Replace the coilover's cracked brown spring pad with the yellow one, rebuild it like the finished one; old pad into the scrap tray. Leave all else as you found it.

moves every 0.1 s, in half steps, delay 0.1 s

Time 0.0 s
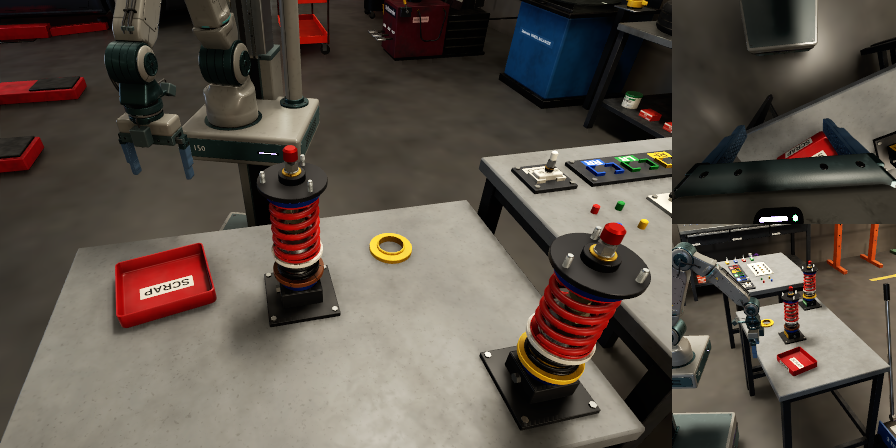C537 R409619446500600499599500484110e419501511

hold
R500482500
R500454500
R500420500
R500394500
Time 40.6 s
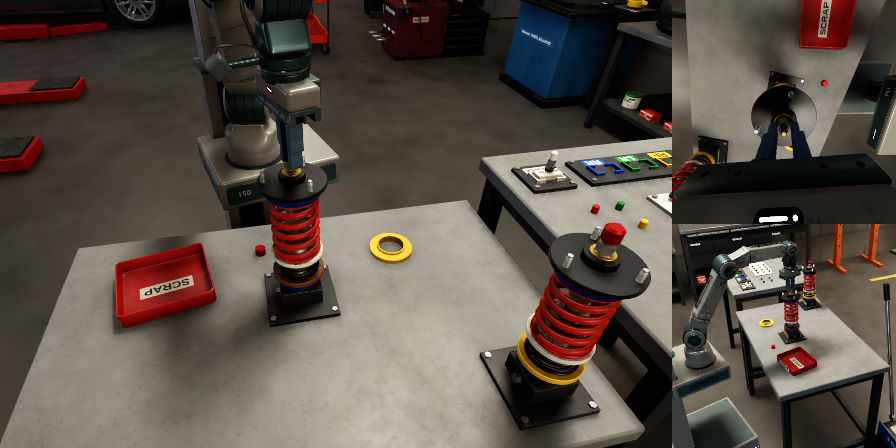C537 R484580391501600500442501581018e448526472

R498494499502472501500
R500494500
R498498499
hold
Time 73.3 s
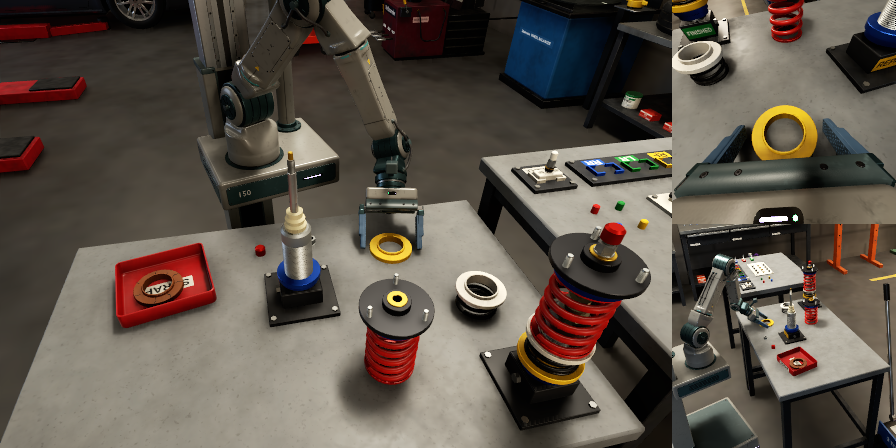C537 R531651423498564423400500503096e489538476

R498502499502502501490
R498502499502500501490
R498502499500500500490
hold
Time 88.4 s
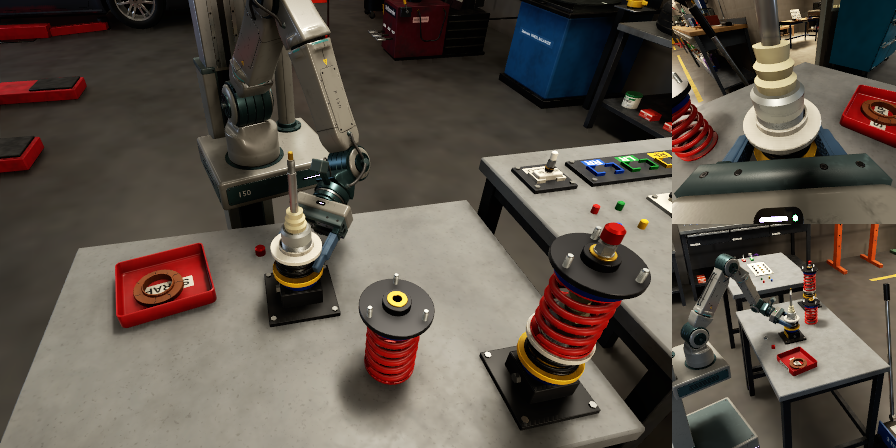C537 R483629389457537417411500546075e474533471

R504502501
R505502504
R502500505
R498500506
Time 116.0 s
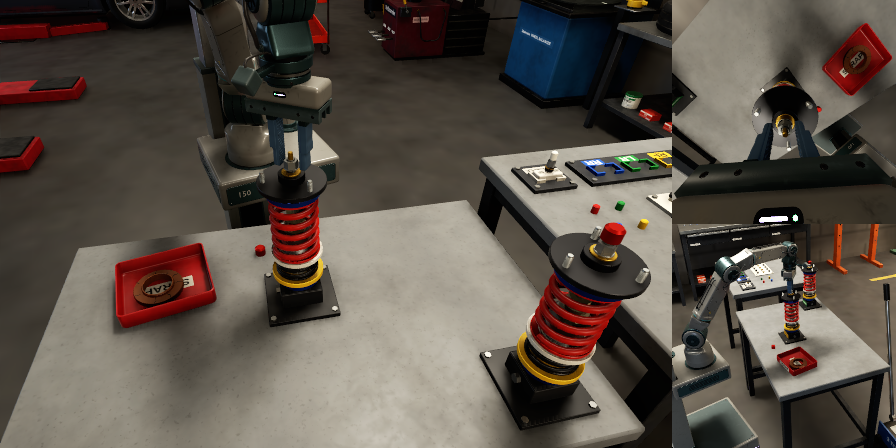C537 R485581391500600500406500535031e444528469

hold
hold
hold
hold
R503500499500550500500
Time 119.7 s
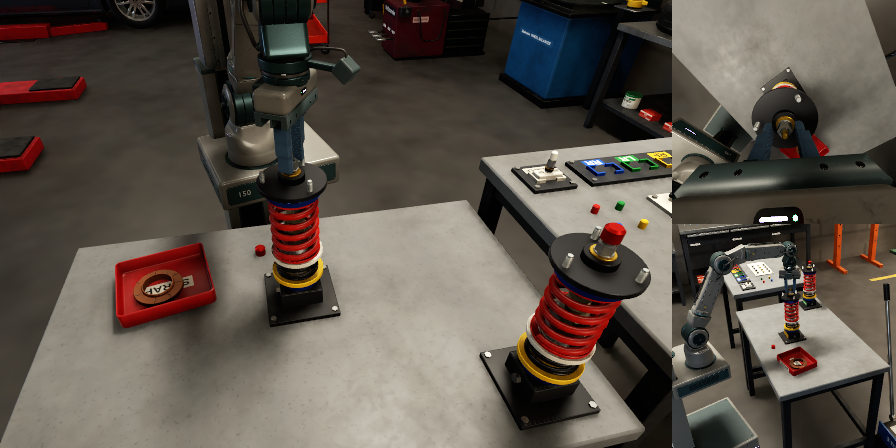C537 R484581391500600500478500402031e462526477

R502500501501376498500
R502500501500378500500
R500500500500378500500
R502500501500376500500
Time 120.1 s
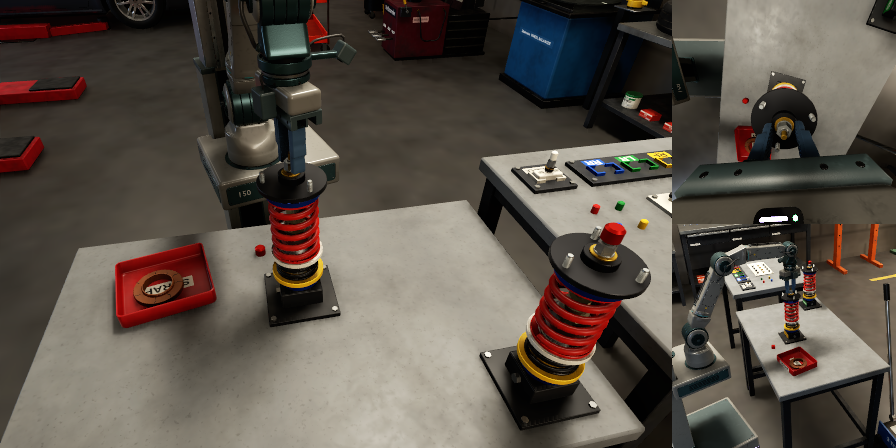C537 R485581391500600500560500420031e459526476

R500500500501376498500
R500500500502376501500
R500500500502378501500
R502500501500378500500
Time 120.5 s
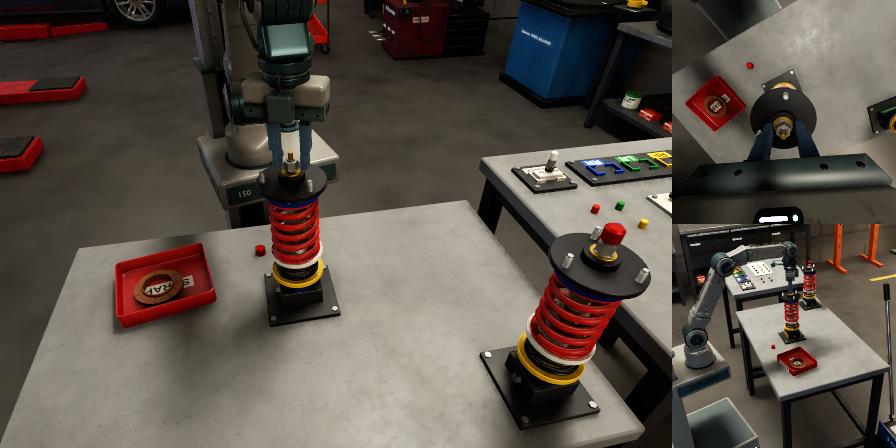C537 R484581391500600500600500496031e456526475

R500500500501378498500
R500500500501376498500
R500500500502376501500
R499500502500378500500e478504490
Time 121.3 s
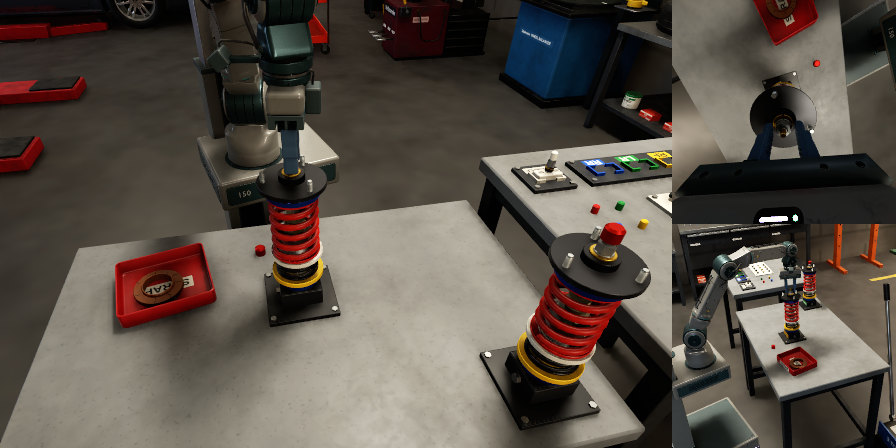C537 R485581391500600500488500599031e449527472

R499500497501378498500
R498500499501378498500
R499500502500384500500
R502500501500424500500
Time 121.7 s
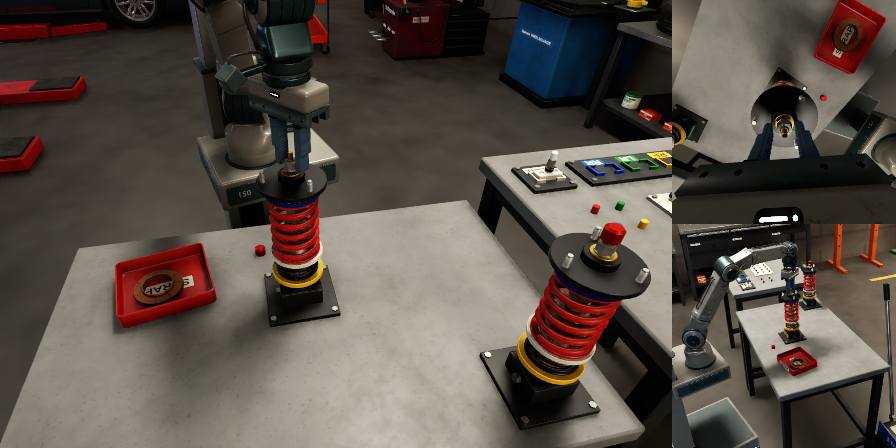C537 R485581391500600500417500555031e445528470

R500500500500470500469
R500500500
hold
hold
hold
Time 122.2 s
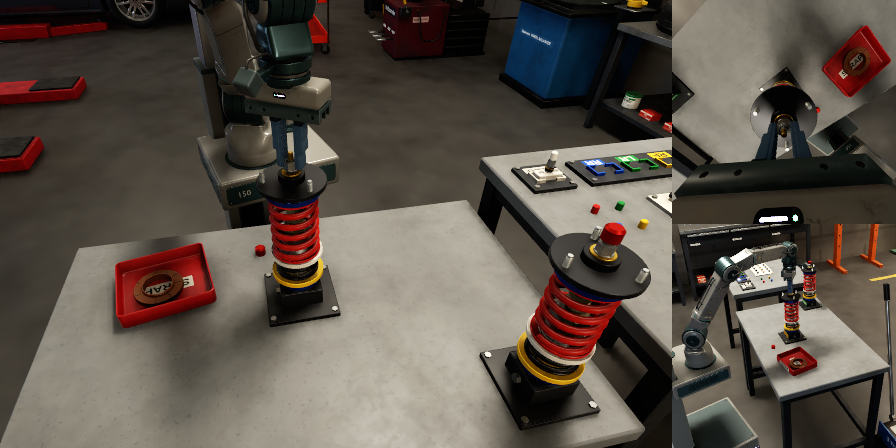C537 R484581392500600500406500535018e444528470

hold
R503500499500548500500
R503500499498598499500
R503500499498624499500
R503500499498624499500
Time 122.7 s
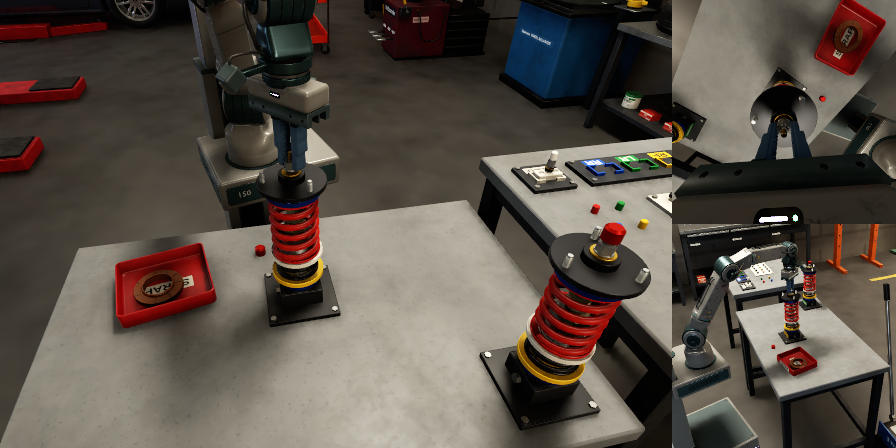C537 R484581391500600500429500570018e446528470

R500500500499624502500
R500500500499624502500
R500500500499624502500
R499500502499624502500
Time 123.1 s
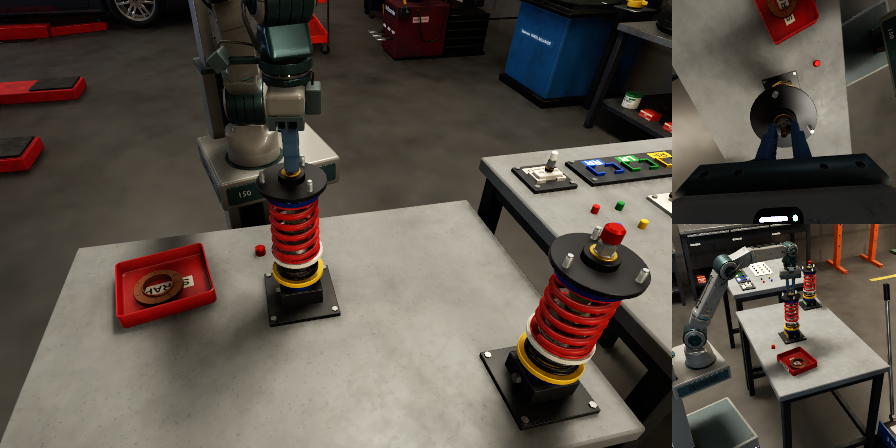C537 R485581391500600500509500600018e449527472

R499500502499624502500
R501500504499622502500
R501500504499622502500
R501500504499624502500
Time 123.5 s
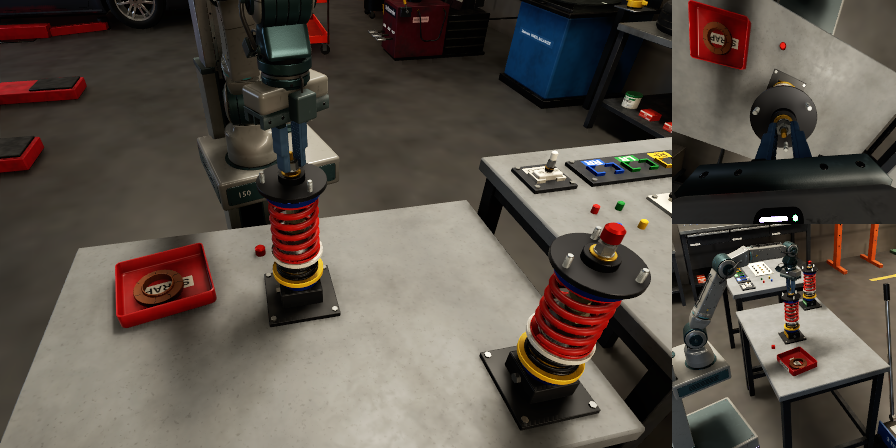C537 R484581391500600500582500558018e453526473

R501500504499624502500
R502500505499624502500
R502500505500624500500e509498505
R502500505500622500500
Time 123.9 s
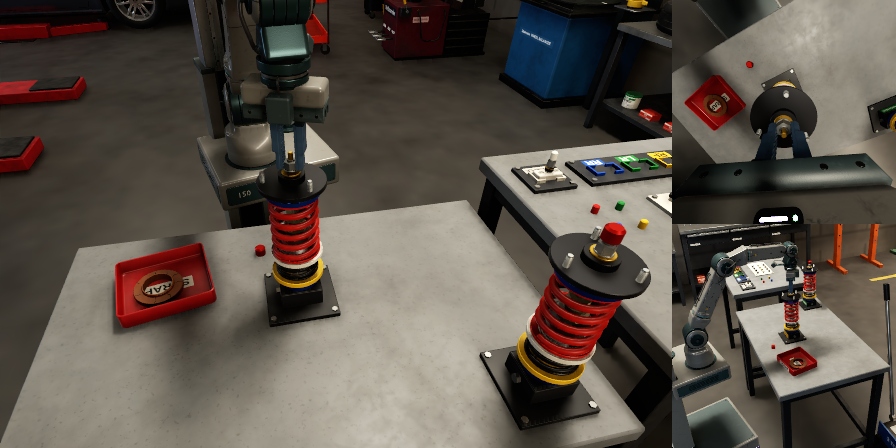C537 R484581391500600500597500474018e456526475

R502500505500622500500
R504500506500624500500
R505500504500624500500
R505500504500622500500
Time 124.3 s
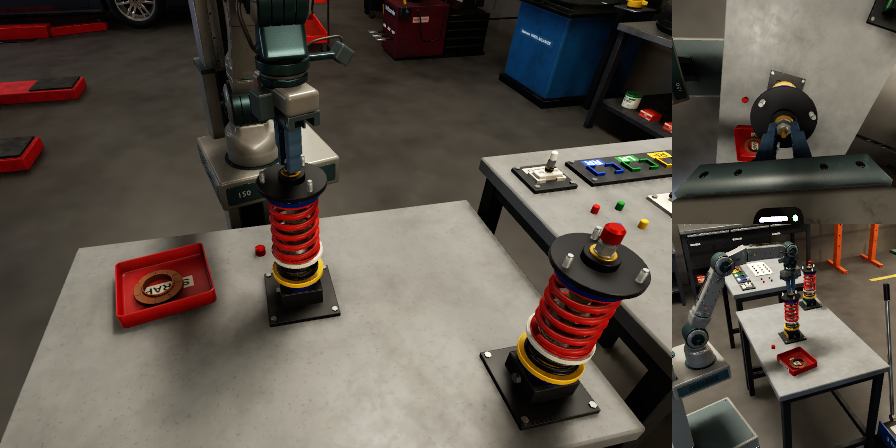C537 R484581391500600500542500409018e458526476

R505500504500622500500
R506500502500624500500
R506500502500624500500
R506500500499614502500
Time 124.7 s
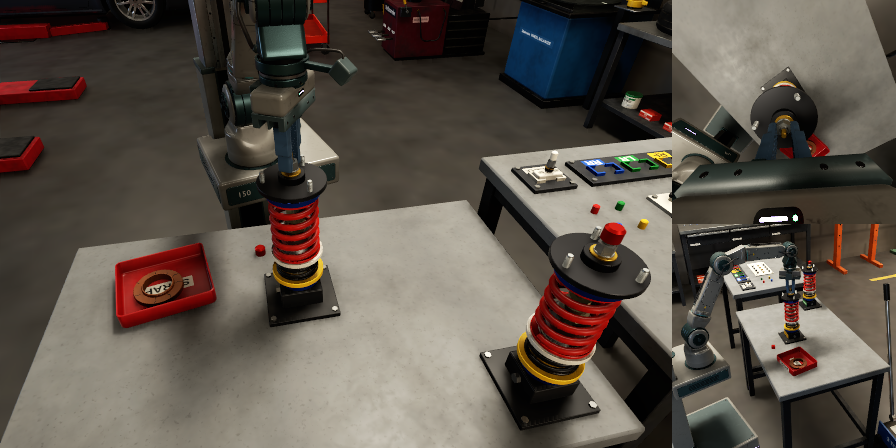C537 R484581391500600500457500410018e462526477

R506500500500574500500
R506500500500530500513
R504500499500504500500
R503500499500488500500
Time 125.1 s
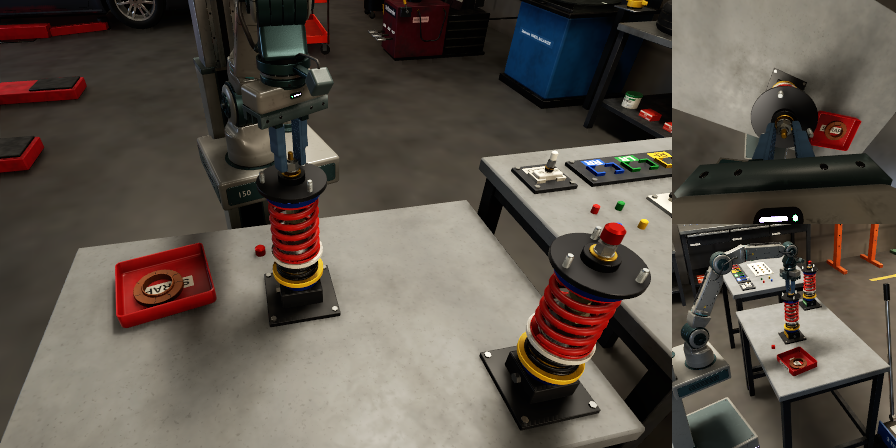C537 R485581391500600500423500436031e464526477

R498500499500448500500
R498500499501406498500
R500500500501382498500
R498498499500378500500
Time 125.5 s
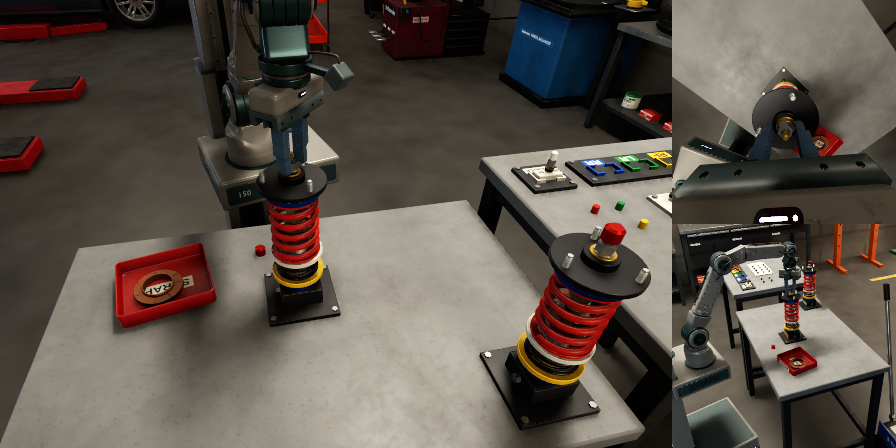C537 R485582391500600500458500409031e463526477

R500498500500376500500
R500500500500376500500
R500502500503376499500
R500500500503378499500
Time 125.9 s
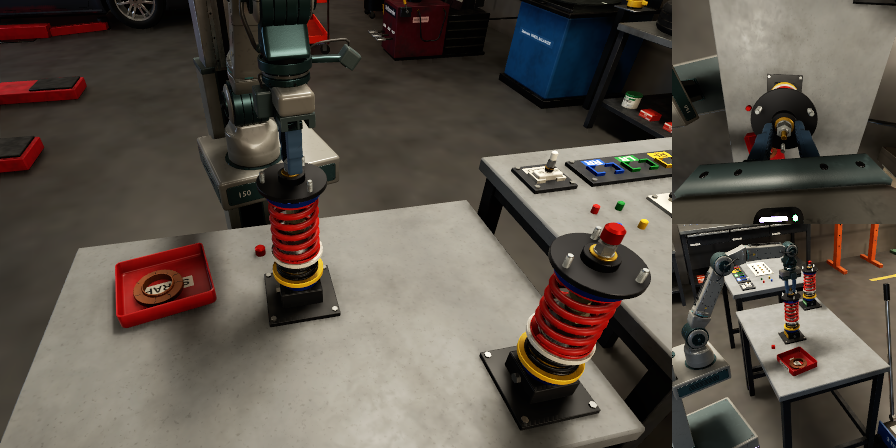C537 R484581391500600500542500409031e460526476

R502500501500378500500
R502500501500376500500
R501500503500376500500
R498502499503378499500e478500490
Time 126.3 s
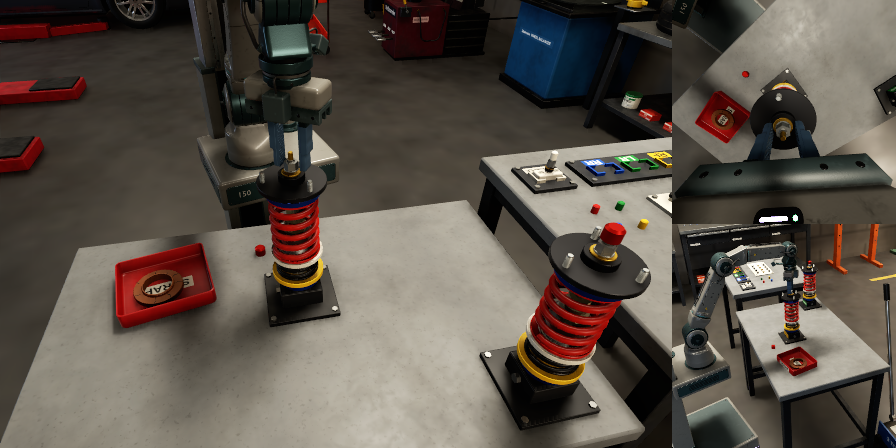C537 R485581391500600500597500474031e457526475

R500500500503378499500
R500500500500378500500
R502500501500376500500
R500498500500376500500
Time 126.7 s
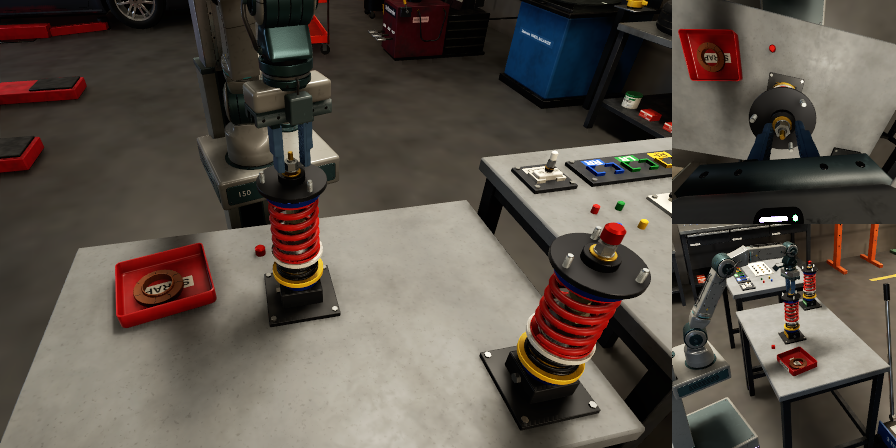C537 R485582391500600500582500557031e453526474

R498500499503378499500
R500500500503378499500
R500500500500376500500
R500500500500376500500
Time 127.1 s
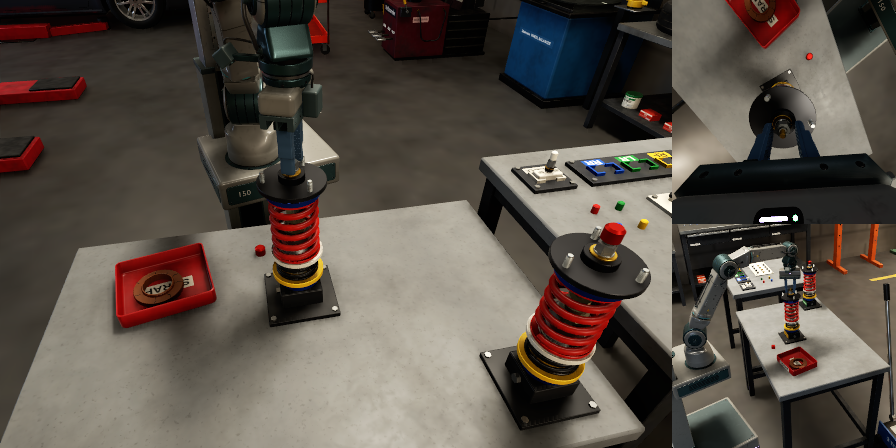C537 R485581391500600501510499600031e450526472

R500500500500378500500
R500500500501378498500
R500500500503378499500
R500500500502384501500e479508488
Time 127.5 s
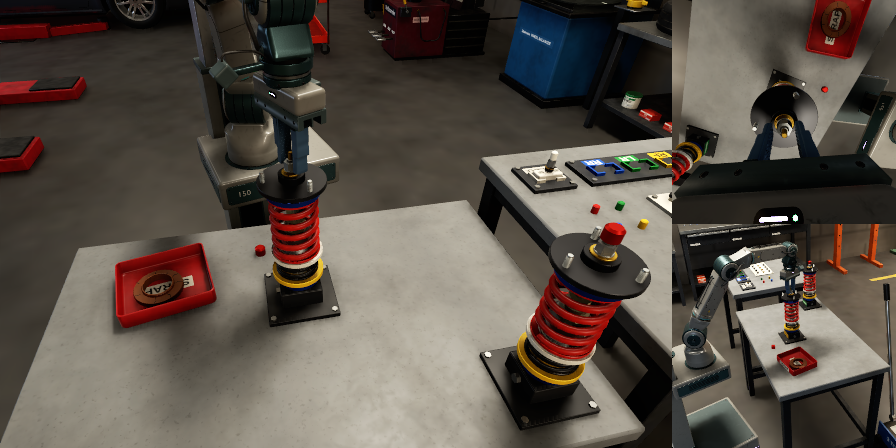C537 R485581391500600500430500572031e447527471

R503500499500424500500
R500500500500470500469
hold
hold
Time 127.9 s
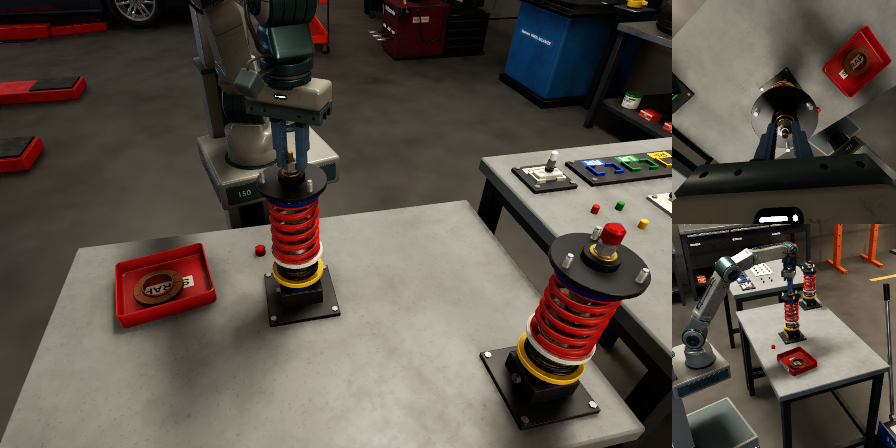C537 R484581391499600500406499535018e444528469

hold
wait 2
R503500499498548499500
R503500499498598499500
R503500499498624499500
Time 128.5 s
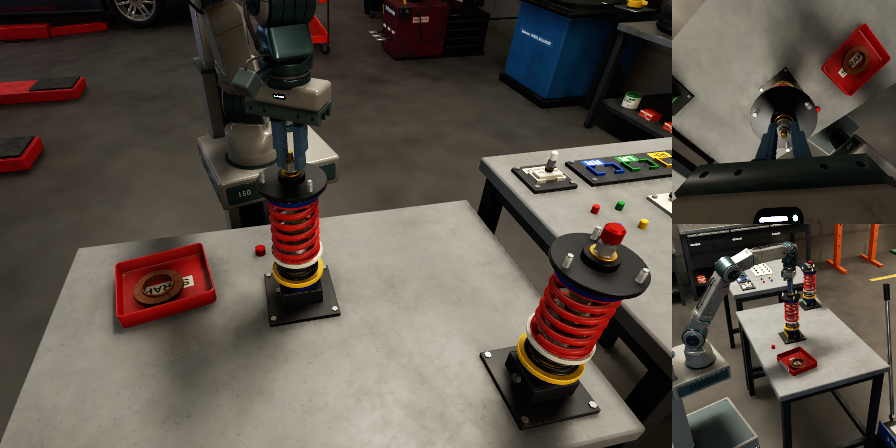C537 R484581391499600500410499544018e444528470

R503500499498624499500
R502500501498624499500
R502500501497624501500
R502500501499624502500
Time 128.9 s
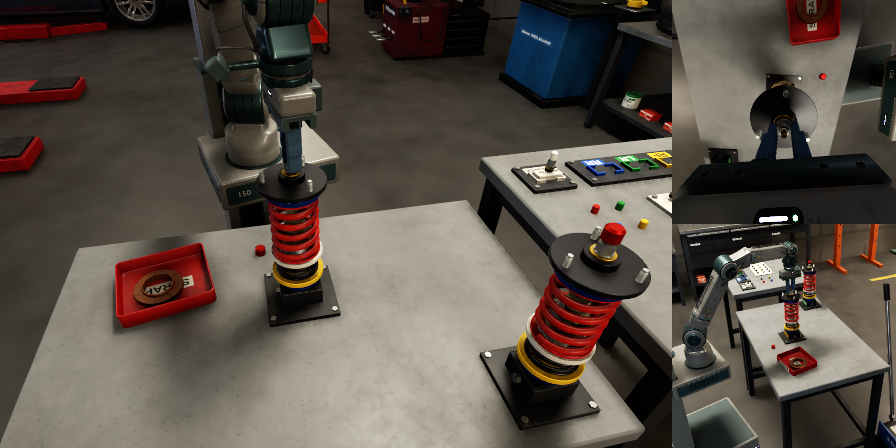C537 R484581391500600500476500597018e448527472

R501500503500622500500
R501500503500622500500
R501500503499624502500
R501500504499624502500
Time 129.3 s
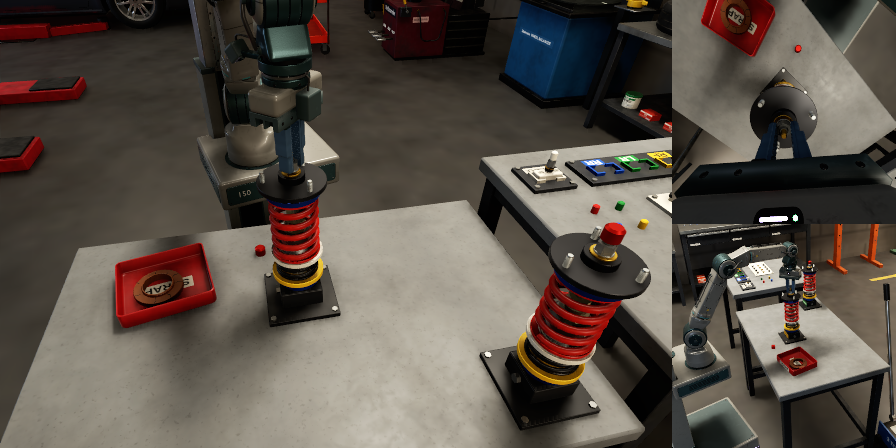C537 R484582391500600500559500581018e452526473

R501500504499624502500
R501500504500624500500
R502500505500624500500
R502500505499622502500
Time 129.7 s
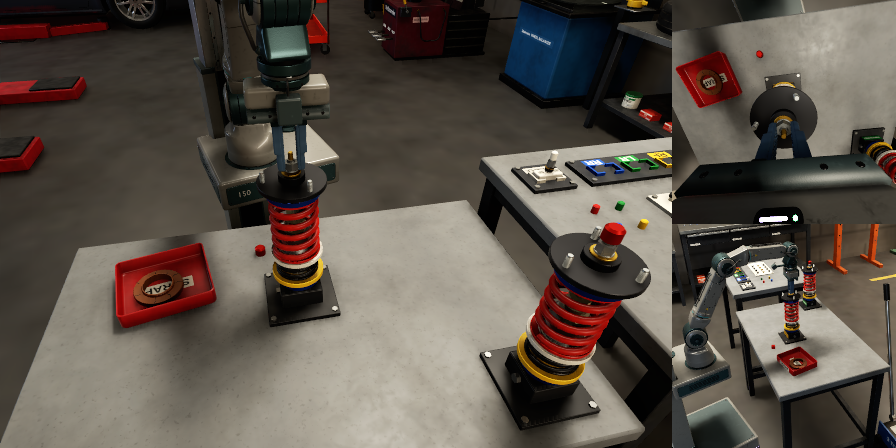C537 R484582391500600500600500506018e455526474

R502500505499622502500
R502500505500624500500
R503500503500624500500
R505500504500622500500e509502503
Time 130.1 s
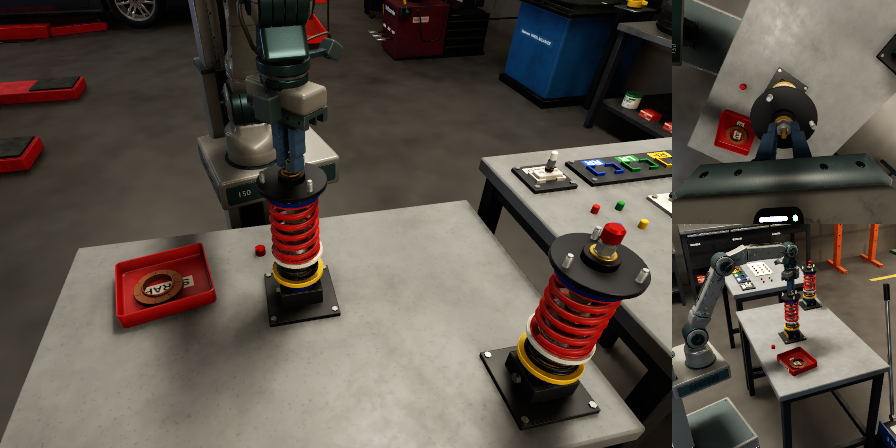C537 R484582391500600500569500428018e458526476

R505500504500622500500
R505500504500624500500
R506500502499624502500
R506500502499622502500
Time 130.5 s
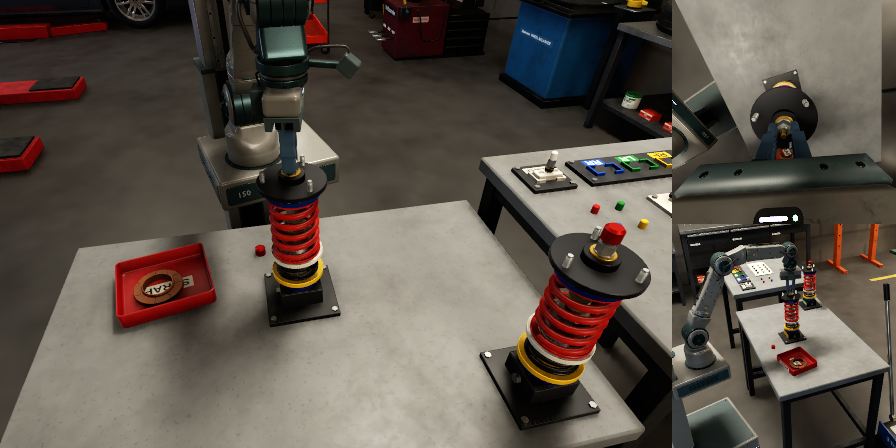C537 R484582391500600500489500401018e461526476

R506500502500614500500
R504500499500576500500
R504500499500530500513
hold
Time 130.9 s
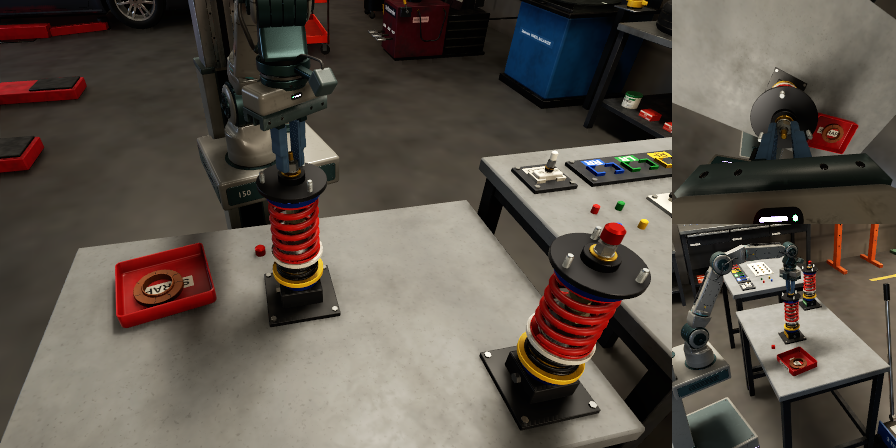C537 R484582391500600500424500434018e464526477

R502500501500488500500
R497500501500448500500
R498500499500406500500
R498500499500382500500
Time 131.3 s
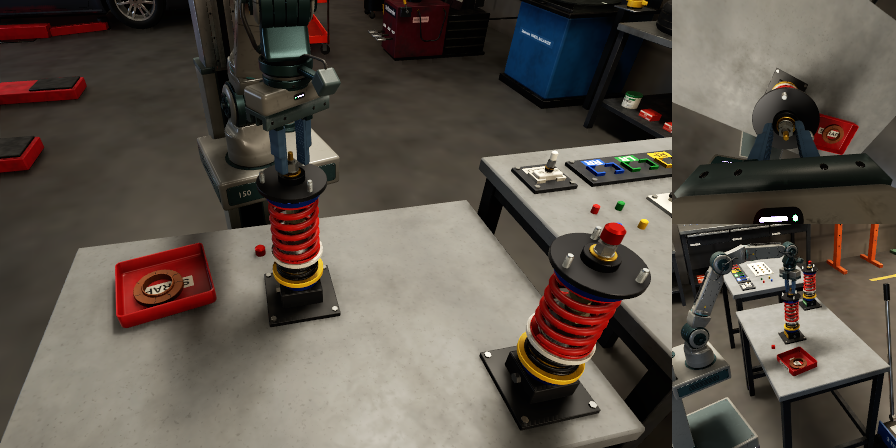C537 R485582391500600500433500426031e464526477

R500500500501378498500
R498500499501378498500
R500500500500376500500
R500500500500376500500
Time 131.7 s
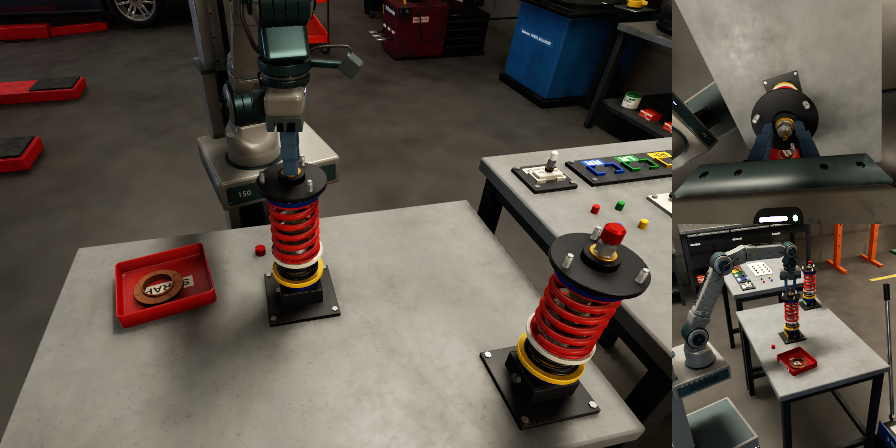C537 R484582391500600500511500401031e460526476

R502500501502376501500
R500500500502378501500
R502500501503378499500
R501498503501376498500
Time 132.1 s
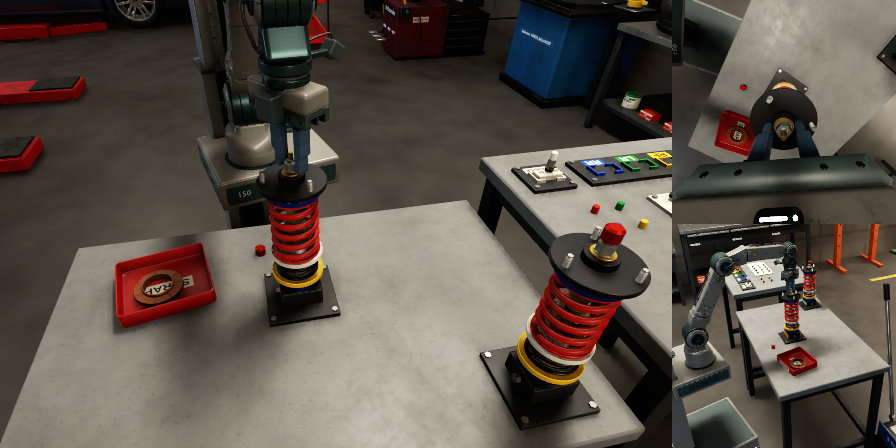C537 R484582391500600500583500444031e457526475

R500500500500376500500
R500500500500378500500
R500500500502378501500
R500500500503376499500e478502490
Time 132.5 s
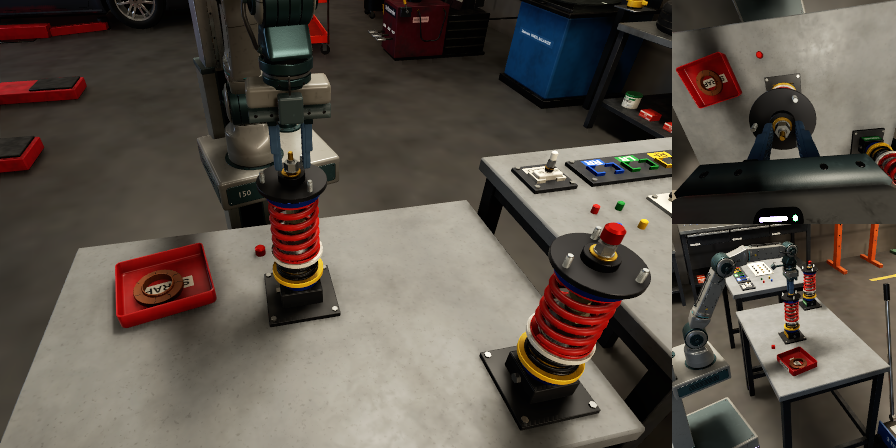C537 R485582391500600500596500528031e454526474

R500500500501376498500
R498500499500378500500
R500500500500378500500
R502500501500378500500
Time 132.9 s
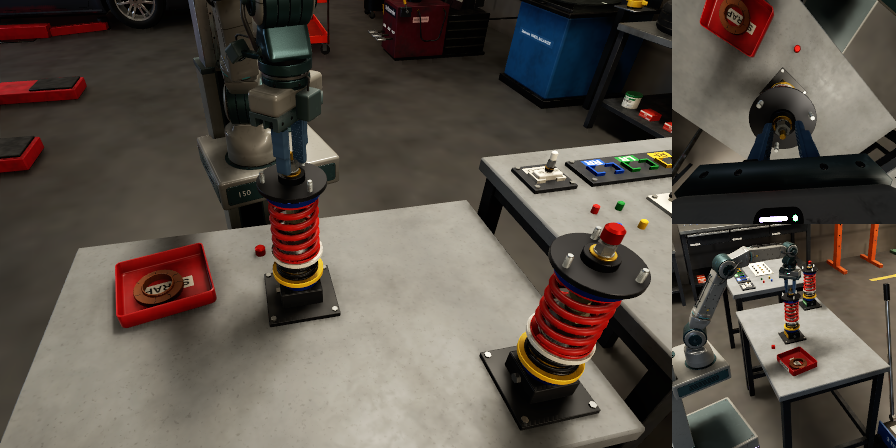C537 R484582391500600500541500591031e451526473

R500500500503378499500
R500500500502376501500
R501502498500376500500
R500500500501378498500
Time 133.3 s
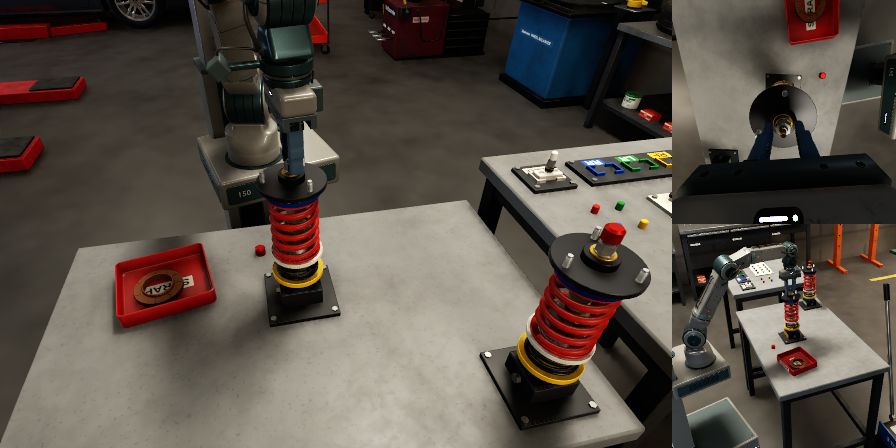C537 R485582391500600501457499590031e448527471

R500500500501386498500
R500500500500426500500
R500500500500468500469
R500500500500494500500
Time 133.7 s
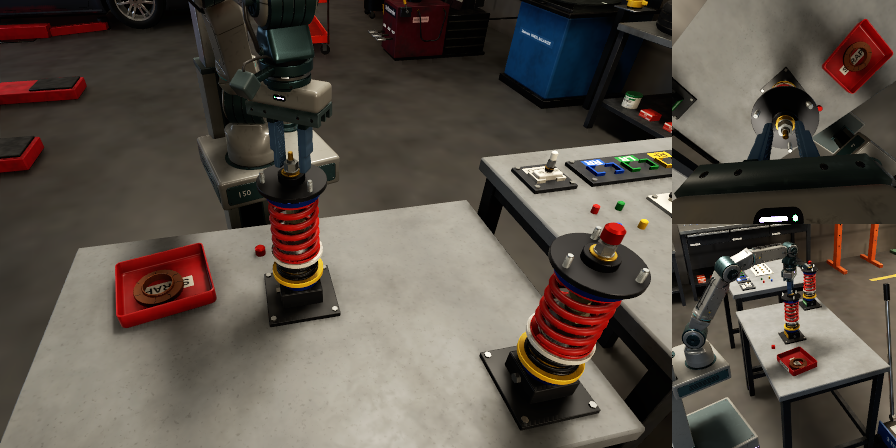C537 R485582391500600500407500537031e445528470

R500500500
hold
hold
hold
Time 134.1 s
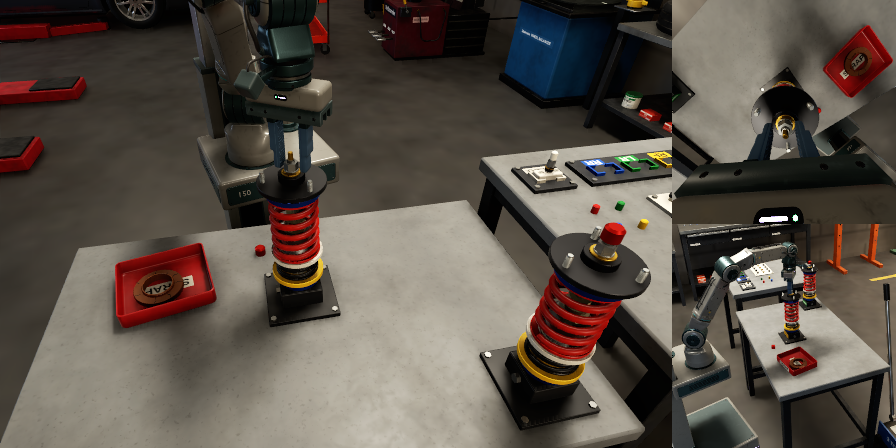C537 R485582391500600500406500534030e444528470

hold
hold
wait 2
R503500499500546500500
R503500499498594499500
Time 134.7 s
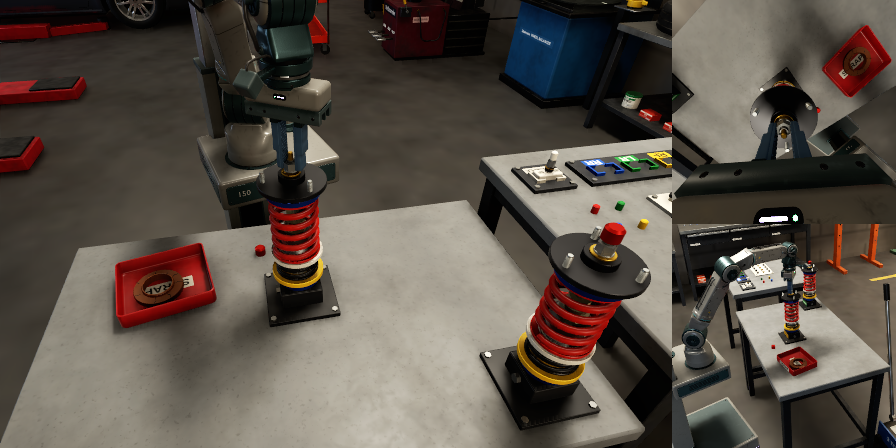C537 R484582392500600500406500535018e444528470

R503500499498618499500
R503500499498620499500
R500500500500620500500
R500500500499618502500
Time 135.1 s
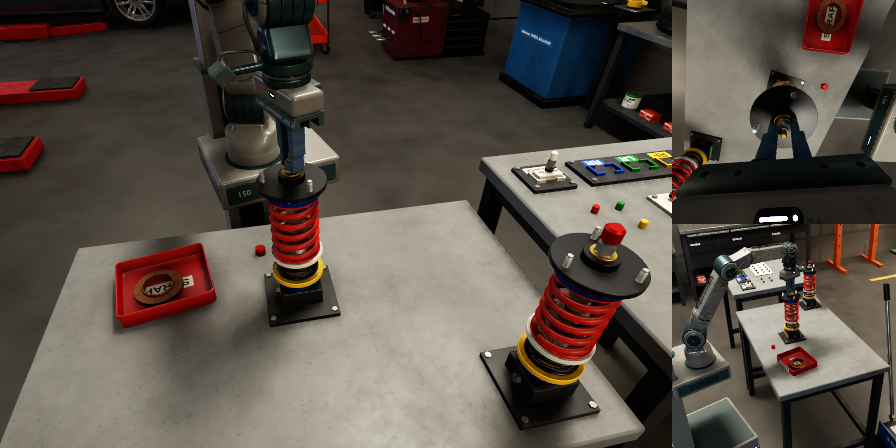C537 R485582391500600500453500588018e448527471

R500500500499618502500
R499500502499618502500e509498505
R499500502499620502500
R501500504499620502500
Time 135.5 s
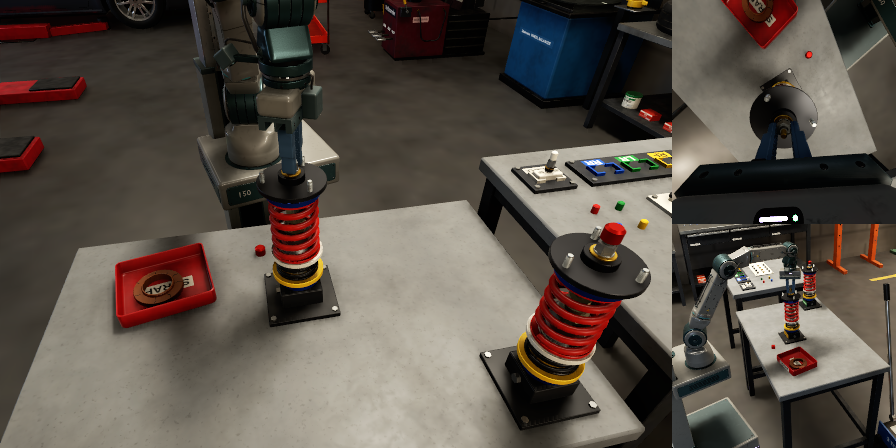C537 R485582391500600500534500594018e451526472

R501500504499618502500
R501500504500618500500
R501500504500618500500
R501500504499620502500
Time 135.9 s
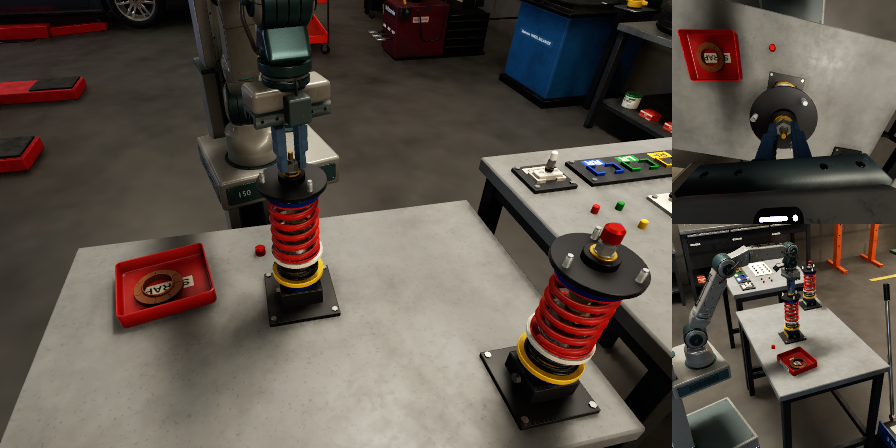C537 R484582391500600500593500537018e453526473

R502500505499620502500
R502500505499618502500
R502500505500618500500
R504500506500618500500
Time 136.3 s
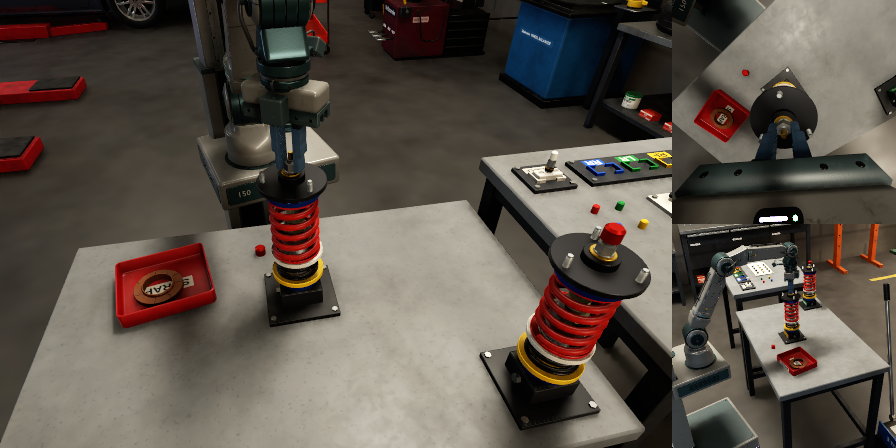C537 R484582391500600500589500455018e457526475

R504500506500618500500
R505500504500618500500
R505500504500618500500
R506500502499618502500
